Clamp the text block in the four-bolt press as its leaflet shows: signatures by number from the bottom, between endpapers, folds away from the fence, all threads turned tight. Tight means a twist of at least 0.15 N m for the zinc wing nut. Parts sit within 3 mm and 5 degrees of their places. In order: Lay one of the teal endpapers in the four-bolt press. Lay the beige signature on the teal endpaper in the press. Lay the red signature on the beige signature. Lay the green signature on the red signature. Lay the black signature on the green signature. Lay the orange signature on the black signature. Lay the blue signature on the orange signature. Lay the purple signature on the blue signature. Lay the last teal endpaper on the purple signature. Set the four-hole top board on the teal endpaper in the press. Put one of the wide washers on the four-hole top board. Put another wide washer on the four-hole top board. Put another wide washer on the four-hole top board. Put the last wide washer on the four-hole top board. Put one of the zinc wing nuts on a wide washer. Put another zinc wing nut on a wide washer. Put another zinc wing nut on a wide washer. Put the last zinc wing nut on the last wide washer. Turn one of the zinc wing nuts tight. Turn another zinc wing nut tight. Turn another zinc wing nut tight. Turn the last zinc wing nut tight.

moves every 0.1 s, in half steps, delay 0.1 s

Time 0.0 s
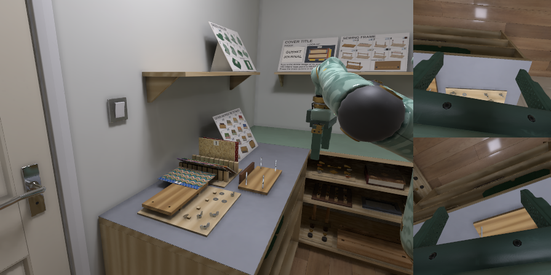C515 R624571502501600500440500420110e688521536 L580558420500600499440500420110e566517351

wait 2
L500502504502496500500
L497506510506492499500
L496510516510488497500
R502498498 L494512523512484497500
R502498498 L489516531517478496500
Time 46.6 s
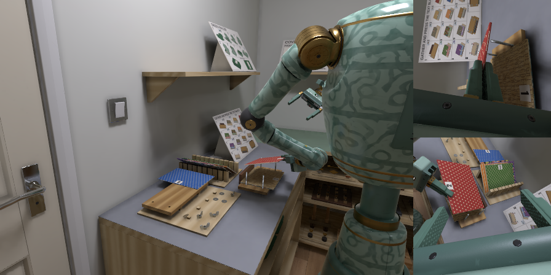C515 R609546550419549468443447562110e692506508 L588601525473530592513595473004e543543480

L500526500500500500500
L504516502504500498500
L504520502511498495500
L502530498515496492500
L502534496515494492500
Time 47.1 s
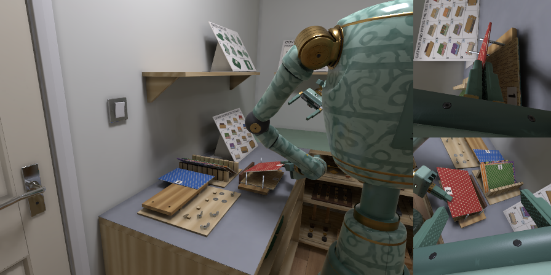C515 R609546550419549468443447562110e692506508 L588607525472525593515596478004e546546479

L502532496515494492500
L500522496
L500512498502500498540
L496504502500500500540
L494500503500500500540
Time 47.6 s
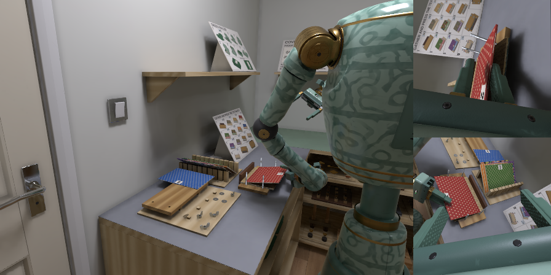C515 R609546550419549468443447562110e692506508 L588613525471519594521597487044e553551475

L494498501500500500540
L502500498500500500539
L526500485
L541496470
L519486456
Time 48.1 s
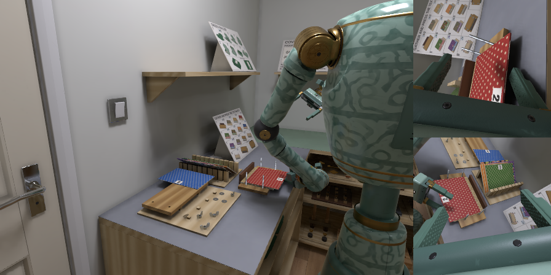C515 R609546550419549468443447562110e692506508 L591613523471519594521597487088e554551474

L485478450
L467484472e467490490
L466494500
L468498517
L470498517
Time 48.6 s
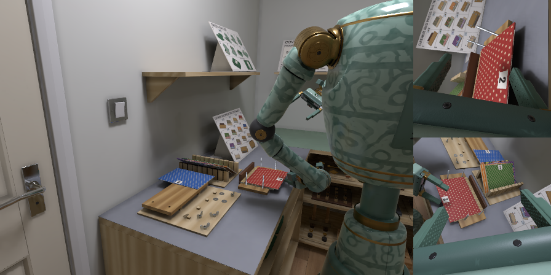C515 R609546550419549468443447562110e692505508 L586610517471519594521597487088e550551471

L481500510
L492500503
hold
hold
L519474490
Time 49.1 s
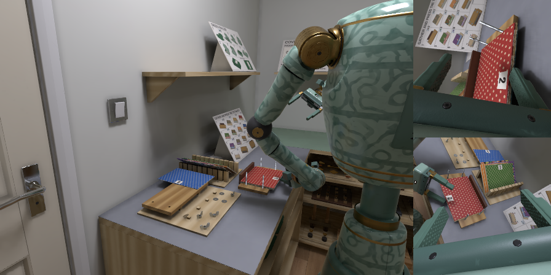C515 R609546550419549468443447562110e692506508 L583610518471519594521597487088e547549472

L532450481500498498500
L511442491498494484500
L475448509497488468500
L436468532498476441500
L411492545496466421460e423442510
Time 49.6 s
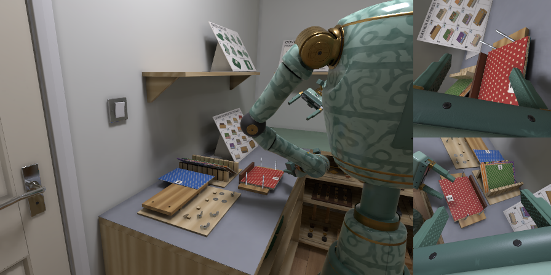C515 R609546550419549468443447562110e692505508 L583599518468526591538592487088e541546471

L403502546497458411460e425434508
L407502542499450411460e432436501
L415500539501446416460
L420500538502442420461
L422500534502436422500
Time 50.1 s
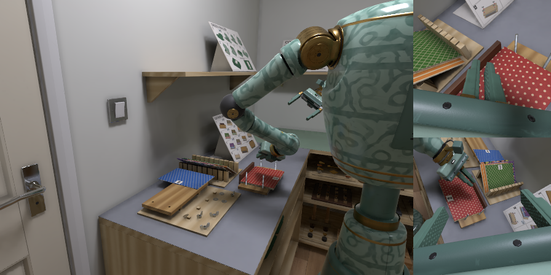C515 R609546550419549468443447562110e692506508 L558599530463554576591536519000e522530471

L426500532504432426500
L430500531503428432500
L433500529503426436500
L433500525504422440500
L435500525504416444500
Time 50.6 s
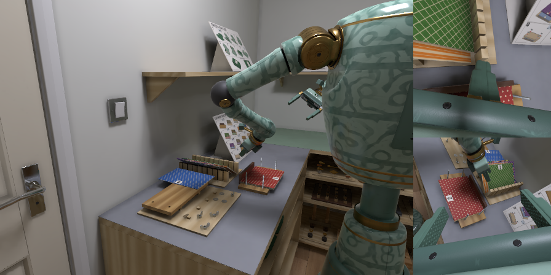C515 R609546550419549468443447562110e692506508 L536600539462578550555475580000e513518469

L437502524503414448500e497482512
L437502522503412452500
L440502518502410458500
L444502516502408464500
L446502516503406470500
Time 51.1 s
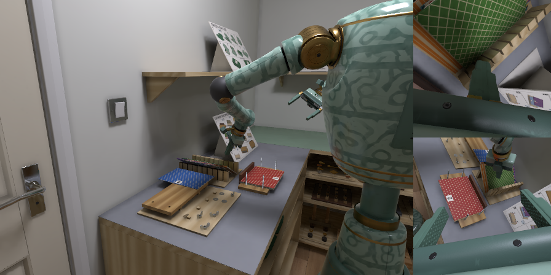C515 R609546550419549468443447562110e692505508 L520601545467591523465465587000e514516473

L446504512501404474500
L447506508500402480500
L449508505499404486500
L456514501499414490500
L464522496501430494500
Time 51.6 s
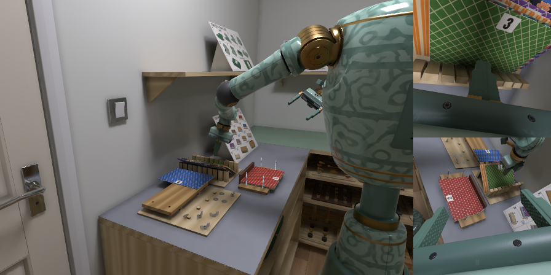C515 R609546550419549468443447562110e692505508 L506603547474597497406475525000e521521482

L472536495500458498500
L480544496500484502500
L490530497
hold
L498500498
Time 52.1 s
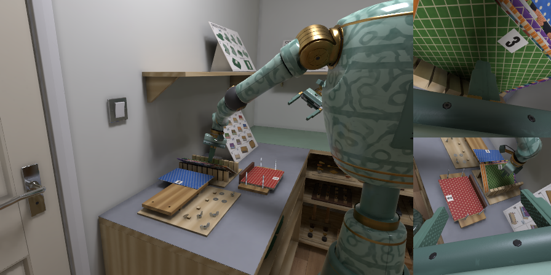C515 R609546551419549468443447562110e692505508 L502611545476597492403476506000e527524487

hold
L500502500
L498508498
L497512494
L497510494
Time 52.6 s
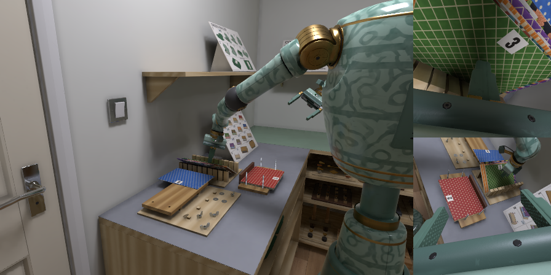C515 R609546550419549468443447562110e692505508 L502612545475597492403476507000e528525487

hold
L500502500
hold
L500502498
L500502498
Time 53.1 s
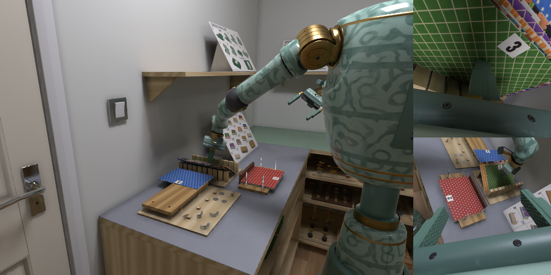C515 R609546550419549468443447562110e692505508 L501614545475597492403476507000e528525487

L509502493
L520502486
L526502483
L526504481
L524506482
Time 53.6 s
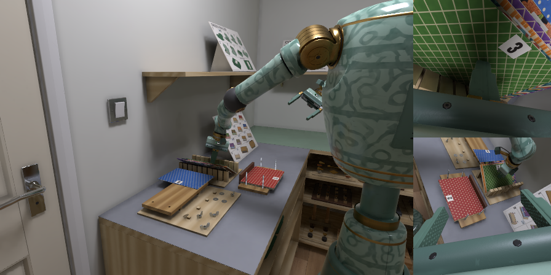C515 R609546550419549468443447562110e692505508 L505614542475596493403475507000e526526484

L524506480
L526506479
L526506479
L524506478498500498500
L522508480
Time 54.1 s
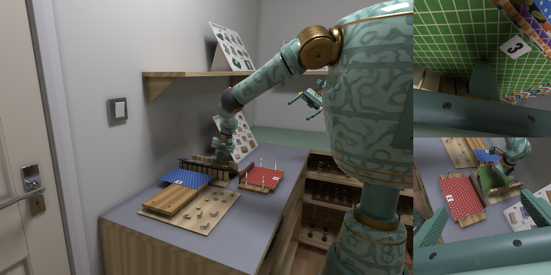C515 R609546550419549468443447562110e692505508 L513614539475597493403475507000e523525479

L514508483
L507506489
hold
hold
hold
L511468507500500502500
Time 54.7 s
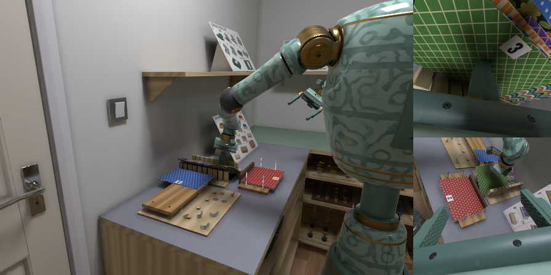C515 R609546550419549468443447562110e692505508 L515614537475597493403476506000e522525478

L527442515499504506526
L545446509506522521500
L561466490512540535500
L557472470516554542500
L541472456516562542500
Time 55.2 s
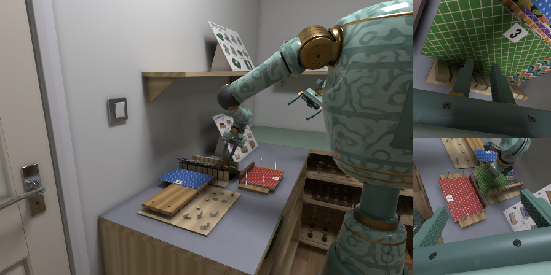C515 R609546550419549468443447562110e692505508 L524604539461592502410462520026e520523477

L526474444514566542500
L517476437514566542500
L509480433513566544500
L505484432513564544500
L501492430513564546500
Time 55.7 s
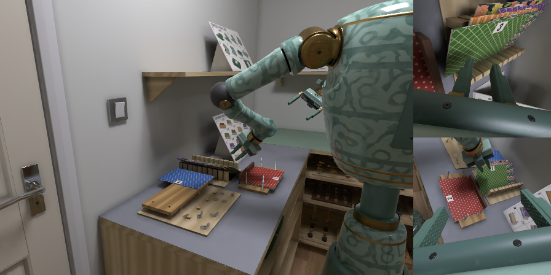C515 R609546550419549468443447562110e692505508 L531597523443567547461427556026e512518463

L499504432515562546500
L499530438520564542500
L502550446521562534500e510526479
L504538464512540519500
L503514486503516506500
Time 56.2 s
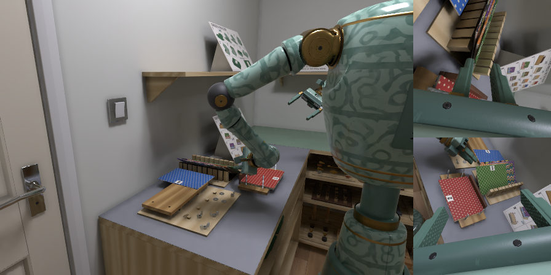C515 R609546550419549468443447562110e692505508 L531602508459540582518416551026e511521456

L502502496
hold
hold
hold
L494504519500500502500
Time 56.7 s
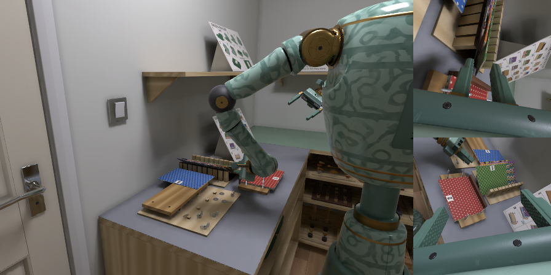C515 R609546550419549468443447562110e692505508 L531604506464538585524416548026e512522456

L490510539
L487512545500498502500
L486512537
L486510533
L489510527
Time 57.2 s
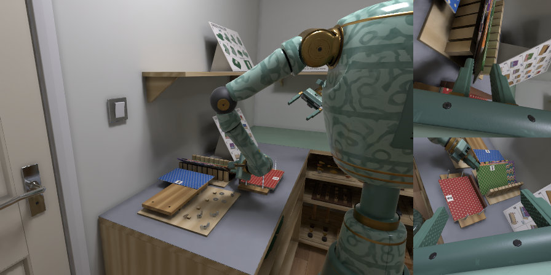C515 R609546550419549468443447562110e692505508 L528607516462538585524416548026e514524459

L494506517
L497502506
hold
L500500498500500500474
L500500498
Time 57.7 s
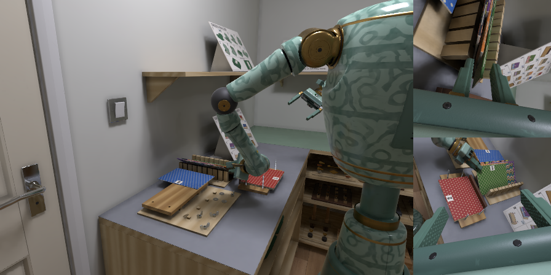C515 R609546550419549468443447562110e692505508 L527608519462538585524416548026e514524460

hold
hold
hold
hold
L499478494
L495454489
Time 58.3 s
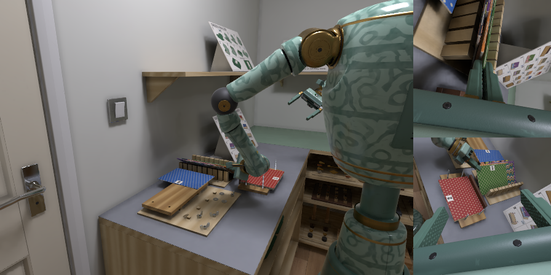C515 R609546550419549468443447562110e692505508 L527606518462538585524416549004e513523460

L495432489
L495418491502502504500
L495404493499506514500
L498400496495514528500
L508412497489526551500
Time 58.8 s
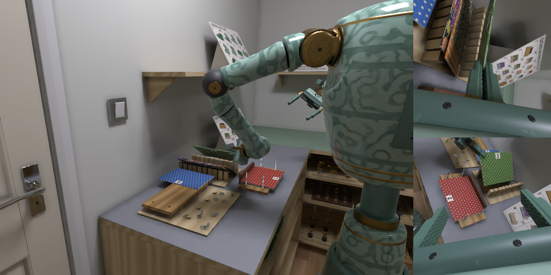C515 R609546550419549468443447562110e692505508 L526584516463538585534421550004e505505457

L519432494484534571500
L529450491482536579500
L538466486479534580500
L544480483479532580500
L548488481479532580500e507524511
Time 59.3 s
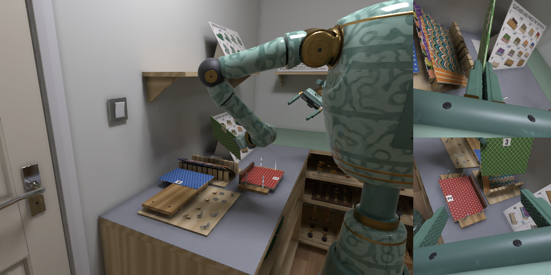C515 R609546550419549468443447562110e692505508 L533573514467531589584468543004e504501456

L552494479477532580500
L557498478477530582500
L559504474477530580500
L561508472477530580500
L565514473479530580500
